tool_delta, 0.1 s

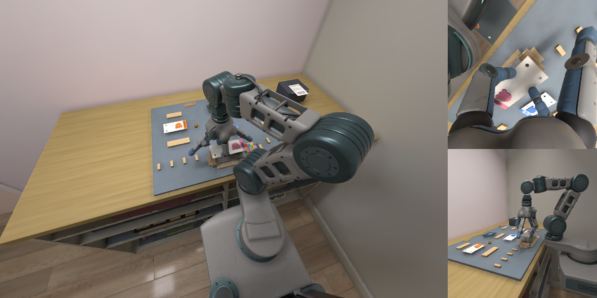R -10 496 379, 0 100 1, -28 -1 96, 42, tips 0 -29 158, 120 0 142, 0 32 158, -121 0 141. Base. Head -17 53. Camera 1545, 0 80 60, 100 0 0

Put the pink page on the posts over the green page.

R503497500501501500485t500502499i500500500m500497499r499500500 B500500500
